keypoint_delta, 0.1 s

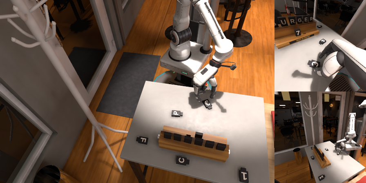R 271 1002 676, 14 93 -34, -97 7 -23, 29, tips 21 31 177, 21 101 178, 9 61 105, -14 57 94, -31 55 85. Base. Camera 1900, -11 79 60, 99 13 0

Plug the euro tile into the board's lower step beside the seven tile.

R506502504486506505496500501t500500500i500500499m500500500r500500499l500500500 B500500500
